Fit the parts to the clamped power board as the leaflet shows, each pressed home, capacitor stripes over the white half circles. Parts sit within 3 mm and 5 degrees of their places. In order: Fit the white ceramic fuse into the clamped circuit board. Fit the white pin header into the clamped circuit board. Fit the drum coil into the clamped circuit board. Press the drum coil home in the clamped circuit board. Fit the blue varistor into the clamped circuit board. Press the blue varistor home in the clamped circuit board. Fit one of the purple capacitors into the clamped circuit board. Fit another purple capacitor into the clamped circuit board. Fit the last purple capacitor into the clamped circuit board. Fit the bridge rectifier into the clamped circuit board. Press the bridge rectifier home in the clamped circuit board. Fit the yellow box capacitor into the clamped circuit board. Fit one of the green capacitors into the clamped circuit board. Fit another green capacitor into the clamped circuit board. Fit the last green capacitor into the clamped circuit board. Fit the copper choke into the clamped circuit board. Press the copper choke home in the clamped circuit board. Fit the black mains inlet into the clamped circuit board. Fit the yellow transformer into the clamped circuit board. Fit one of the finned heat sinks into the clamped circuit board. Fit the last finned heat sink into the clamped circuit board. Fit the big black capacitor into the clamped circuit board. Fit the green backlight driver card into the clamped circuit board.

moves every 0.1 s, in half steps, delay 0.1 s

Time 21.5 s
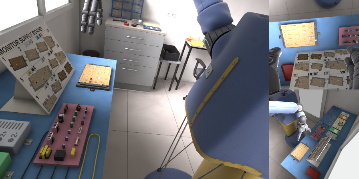C532 R462550450500600500490500401152t500408677i515590678m485590678e545446521

R502498498
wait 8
R503498494500498500500t500501500i500499500m500499500
R504504479502486498500t500509500i500491500m500491500
R504510463504474498500t500512500i500488500m500488500
R503514453506468497500t500511500i500489500m500489500
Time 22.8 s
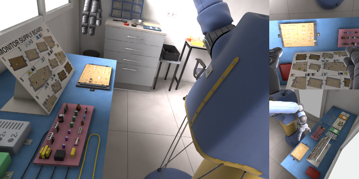C532 R462551448501600501497501400149t500413677i515585679m485585679e544446520

R505514453506464495500t500509499i500490499m500490499
R505512455504462496500t500507500i500489500m500489500e475488458
R506512459504464496500t500506500i500489500m500489500
R506512461504464496500t500506500i500489500m500489500
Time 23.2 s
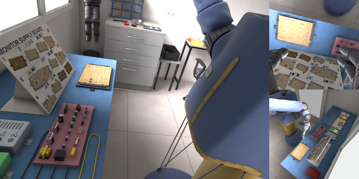C532 R463554438503600505524504403123t500425677i515571678m485571678e538443510

R504512461504464496500t500507500i500489500m500489500
R504512463504464496500t500507500i500489500m500489500
R504512463504464496500t500508500i500489500m500489500e479490458
R504512463504464496500t500508500i500489500m500489500e481488456
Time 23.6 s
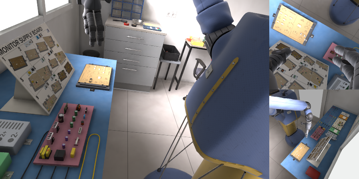C532 R463557431505599509549505413102t500433677i515558678m485558678e534441501

R504510463504464496500t500509500i500488497m500488497
R505510467504464496500t500509500i500488492m500488492
R505510467504464496500t500509499i500488486m500488486
R505510467504464496500t500509500i500488485m500488485
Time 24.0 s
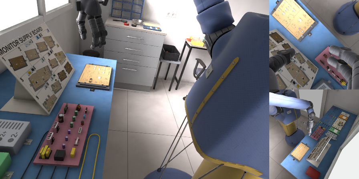C532 R464560424506599513571506430076t500443677i515542673m485542673e530438491

R505510467506464497500t500511494i500489489m500489489
R505510467506464497500t500512489i500490495m500490495e491490455
R505510467504464496500t500512485i500491498m500491498e491490457
R505510469504464496500t500512487i500488500m500488500
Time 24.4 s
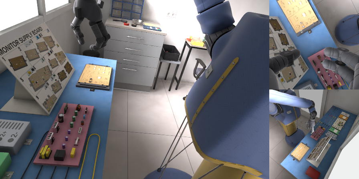C532 R464563417504598518588505452049t500458669i515529660m485529660e527436482

R505510471504464496500t500510492i500488500m500488500
R505510469504462496500t500508496i500488500m500488500
R503510470504462496500t500506499i500494500m500494500
R505510469504464496500t500505500i500496500m500496500
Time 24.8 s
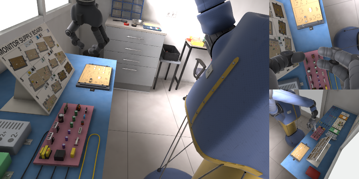C532 R465565412502597522598503478023t500470658i515516660m485516660e526434473

R505510471504464496500t500508501e496494460
R505510471506464497500t500513500
R505510471504464498500t500504498i500497498m500497498
R505510471504464496500t500503500i500499500m500499500
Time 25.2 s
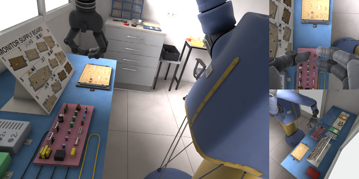C532 R465568406499597526600500506011t500480659i515513660m485513660e525432463

R503510474504464496500t500501499i500499499m500499499
R503510472504464496500t500506498i500496498m500496498
R505510471504464496500t500504500i500501500m500501500
R505510471504464496500t500502500i500499500m500499500e502496464
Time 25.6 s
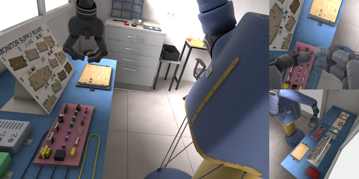C532 R465571400495596528595496532005t500483657i515511659m485511659e524431457

R505510473504464498500t500504499i500498499m500498499
R505510473504462498500t500501501i500502501m500502501
R505510473504462496500i500502501m500502501
R503512474506464495500
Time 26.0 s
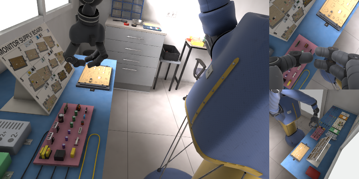C532 R466574395490595529582492557002t500486658i515511659m485511659e525430449

R503512474506464495500
R505512471504464496500
R505510473504464496500
R505510475504464496500e501498476
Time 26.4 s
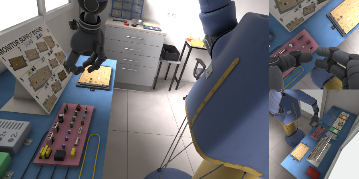C532 R466577389486595529563486576005t500485659i515513660m485513660e525430443

R503512475504464496500e503498475
R505512475504464498500
R505514473504462496500
R503512474504464496500
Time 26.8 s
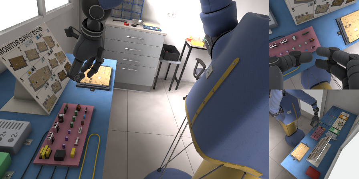C532 R467580384481594527539482590005t500485659i515513660m485513660e526430437

R503512474504464496500
R505512473504464496500
R505514475504464496500
R503514475504462496500e498502482
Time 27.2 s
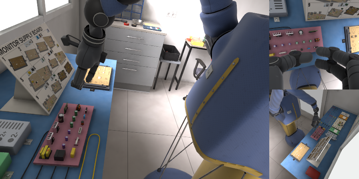C532 R467583379478594525513478597005t500485659i515513660m485513660e526430433

R503514475504462496500
R505514475504464496500
R505516473504464496500
R503516474504464496500
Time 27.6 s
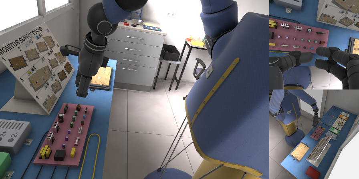C532 R468587374475594521485475596005t500485659i515513660m485513660e526430429

R503516474504464496500
R503516475504464498500
R505516475504462498500e480516502
R505518473504462496500e464526516
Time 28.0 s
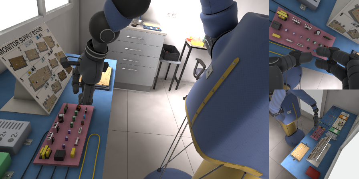C532 R468591369472595517459472587005t500485659i515513660m485513660e525431426

R503518475504464496500e467524512
R501520476504464496500e480518498
R503520474504464496500e489512489
R505522473504464496500
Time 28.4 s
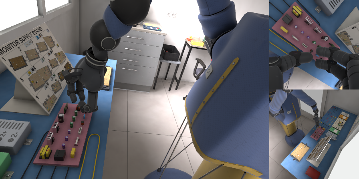C532 R468595364472595512436472571005t500485659i515513660m485513660e519436427

R503520475504466496500
R502512486502478498500
hold
R502498500
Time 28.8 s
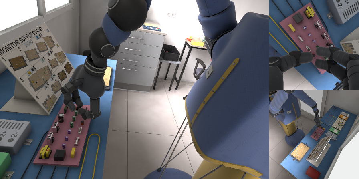C532 R469599360472596508422472556005t500485659i515513660m485513660e518438425

hold
hold
R502498498
R504498496
R504496496
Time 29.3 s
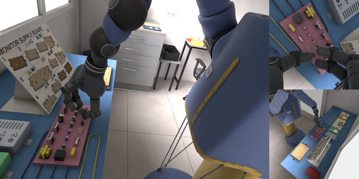C532 R469599360472596508422473557005t500485659i515513660m485513660e518438425

hold
hold
hold
R503510488502484498500
R504522479504468496500
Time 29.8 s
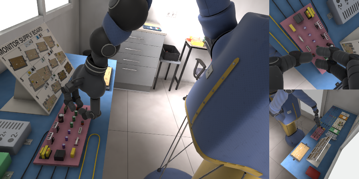C532 R469599360472596508422473557005t500485659i515513660m485513660e518437425

R503528475506464495500e460534506
R504530477506464495500e453542513
R502534480504464496500
R504536479504462496500
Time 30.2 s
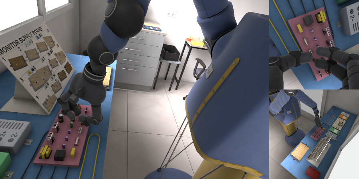C532 R469604355474596505410474534005t500485659i515513660m485513660e511443425

R504536481504462496500
R502540484504464496500
R501540490504470498500
R501536494502476498500
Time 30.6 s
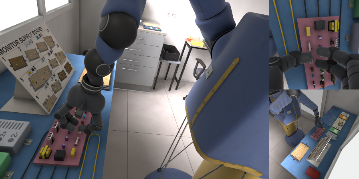C532 R469613351477597501403477507005t500485659i515513660m485513660e507448423

R504520498
R502504500500496500500
hold
hold
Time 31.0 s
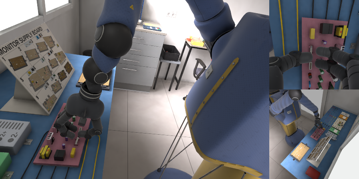C532 R469618351478597499403478496005t500485659i515513660m485513660e504451421

R500508504
R499518508
R499524506
R500526500
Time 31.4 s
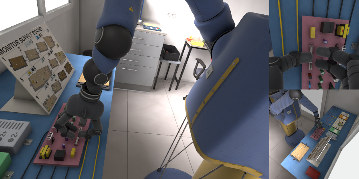C532 R469620352478597499403478496005t500485659i515513660m485513660e503453421

R502526498
R504524498e476530503
R504514500e481524508
hold
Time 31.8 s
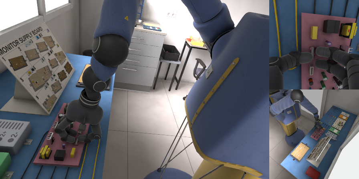C532 R469626352478598499403478496005t500485659i515513660m485513660e499457421

hold
hold
hold
R502500500
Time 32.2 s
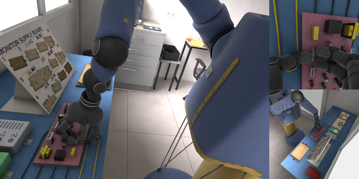C532 R469627352478597499403478496005t500485659i515513660m485513660e499458421

R502502498
R500504498
R500504500
R502502500
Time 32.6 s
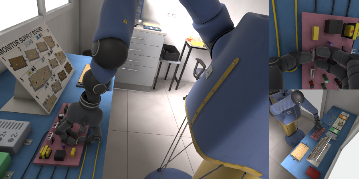C532 R469628352478597499403478496005t500485659i515513660m485513660e498459421

R504502500
R502498500
hold
hold
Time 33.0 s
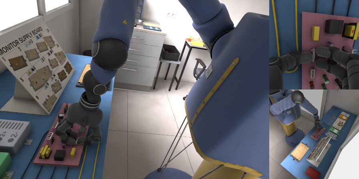C532 R469628352478597499403478496005t500485659i515513660m485513660e498459421

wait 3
R504496498
Rt500505500i500496500m500496500
Ri500495500m500495500
Rt500505500i500499500m500500499
Rt500500499i500499499m500499499
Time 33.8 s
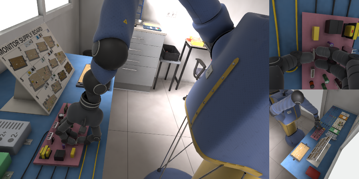C532 R469628352478597499403478496002t500488659i515512661m485512661e498459421

Rt500502498i500497498m500497498
Rt500502498i500495497m500495498
Ri500496498m500496498
Rt500502499i500497498
